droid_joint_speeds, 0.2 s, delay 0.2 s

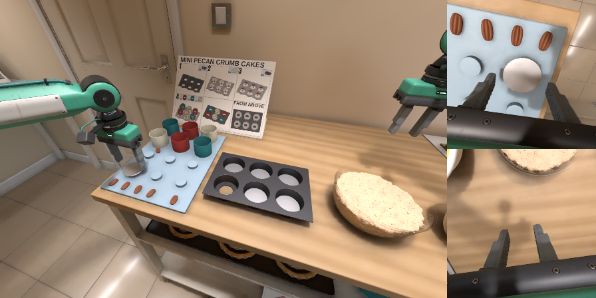R joints 133 70 -112 96 -74 106 -135, 520 -483 1014, 0 0 -100, 32 95 0, 36. L joints 118 52 -112 108 106 -86 33, 548 276 898, 0 0 -100, 32 95 0, 74. Torso joints 452. Base. Head -1 38. Camera 140 -3 1256, 79 -2 -62, -2 -100 0

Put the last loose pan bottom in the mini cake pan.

[0.00, 0.00, 0.00, 0.00, 0.00, 0.00, 0.00, 0.67, -0.07, 0.00, -0.02, 0.03, -0.07, 0.07, 0.02, 0.32, 0.000, 0.000, 0.000, 0.00, 0.00, 0.00]
